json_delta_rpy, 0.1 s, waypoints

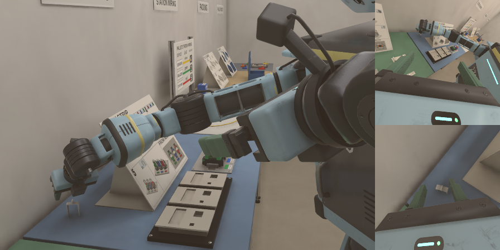R 656 -448 81, 22 -66 -72, -95 -30 -2, 56. L 417 180 425, 9 -94 -34, -94 -19 29, 110. Base. Camera 607 549 542, -28 -92 -28, -95 30 -3

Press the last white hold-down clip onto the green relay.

{"right": {"position": {"x": -4.3, "y": -3.4, "z": -6.4}}, "left": {"position": {"x": -0.3, "y": -0.1, "z": 0.3}, "rotation": {"roll": -0.2, "pitch": 0.1, "yaw": 0.2}}, "base": {"forward": 0.0, "left": 0.4, "turn_left": 0.0}}
